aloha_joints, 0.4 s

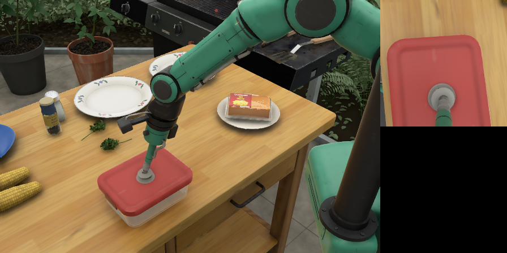R joints -75 44 8 83 11 31 113, 176 559 65, -3 28 -96, 73 67 17, 0. Torso joints 766. Camera -497 395 733, 80 6 -60, 7 -100 0
[-1.316, 0.768, 0.131, 1.451, 0.196, 0.540, 1.971, 0.00, 0.766]

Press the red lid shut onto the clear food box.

[-1.315, 0.754, 0.139, 1.466, 0.207, 0.520, 1.959, 0.00, 0.765]
